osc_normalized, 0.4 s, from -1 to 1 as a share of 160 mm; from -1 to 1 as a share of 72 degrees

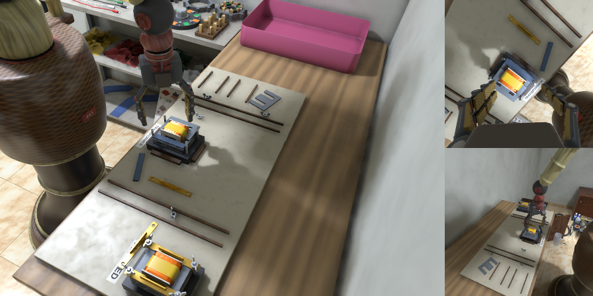R 490 2 117, 1 0 -100, -76 -65 -1, 106. Base. Camera 875 -547 692, -26 64 -72, 91 41 4

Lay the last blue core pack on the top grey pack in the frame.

[-0.116, -0.367, 0.000, -0.002, 0.001, 0.521, -0.60, 0.000, 0.000, 0.000]
